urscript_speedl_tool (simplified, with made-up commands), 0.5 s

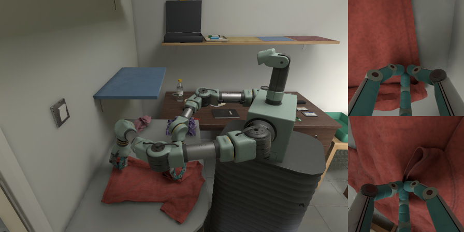R -1 736 722, -5 93 -37, 49 35 80, 0, tips 0 -13 144, 4 0 147, -5 -2 146. L -302 731 801, -26 97 -1, -91 -24 -34, 5, tips 0 10 146, 10 -6 146, -8 -6 147. Base. Camera 1543, -1 48 88, 100 2 0

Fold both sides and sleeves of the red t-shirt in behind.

right: speedl(in_tool([0.000, 0.000, 0.000, 0.00, 0.00, 0.00]), a=5)
right: rq_move(206)
right: set_thumb([0.000, 0.000, 0.000])
right: set_index([0.000, 0.000, 0.000])
right: set_middle([0.000, 0.000, 0.000])
left: speedl(in_tool([-0.043, -0.004, -0.019, -0.01, -0.02, 0.31]), a=5)
left: rq_move(192)
left: set_thumb([0.000, 0.015, -0.001])
left: set_index([0.011, -0.005, -0.001])
left: set_middle([-0.013, -0.006, 0.000])
set_base([0.000, 0.000, 0.000])
